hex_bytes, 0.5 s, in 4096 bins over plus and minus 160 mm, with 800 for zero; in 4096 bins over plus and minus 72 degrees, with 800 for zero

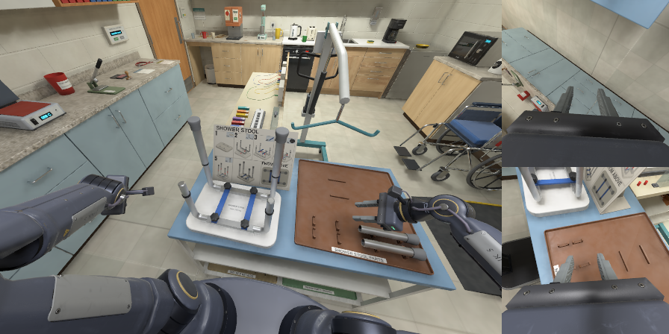R 384 547 317, -50 75 42, 44 -19 88, 44. L -435 487 340, -42 77 48, 3 54 -84, 45. Base. Camera 728, 0 71 70, 100 0 0

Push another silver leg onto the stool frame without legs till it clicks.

24D7606848DC7E975C9898018027FA80080080096F800800800
